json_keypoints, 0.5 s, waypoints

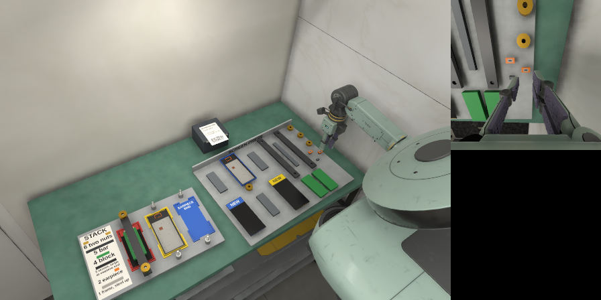R 606 -393 74, 0 0 -100, 3 -100 0, 26. Base. Camera 62 479 1021, 56 -39 -73, -53 -84 4
{"arm": {"points": [605.4, -393.1, 193.7, 604.9, -370.0, 73.8, 606.5, -415.8, 73.7]}, "base": [0.0, 0.0, 0.000]}

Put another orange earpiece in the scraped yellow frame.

{"arm": {"points": [606.4, -392.4, 153.2, 605.8, -369.2, 33.3, 607.7, -415.0, 33.2]}, "base": [0.0, -0.1, 0.000]}
